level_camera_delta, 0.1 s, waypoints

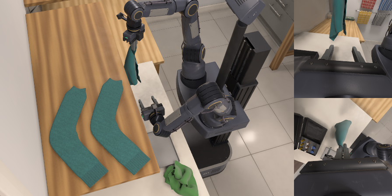R -30 1078 1055, 0 100 0, 58 0 81, 2. L 39 1306 897, -33 24 91, 94 0 34, 60. Base. Camera 1466, 3 82 57, 100 -3 0

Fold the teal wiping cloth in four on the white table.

R500500500500500500498 L500501499499500498500 B500500500
